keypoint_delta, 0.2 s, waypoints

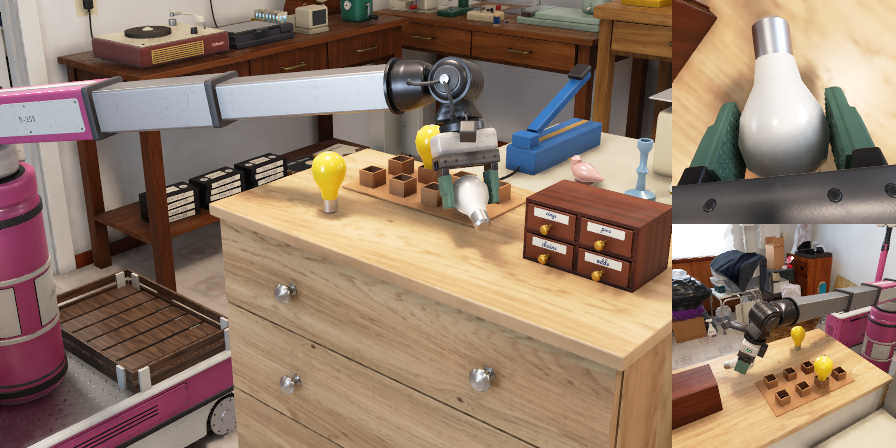R 195 506 1326, 9 91 -40, -99 3 -16, 59. Camera 574, -1 38 93, 100 3 0

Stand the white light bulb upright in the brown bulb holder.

R501476487498512547508519556
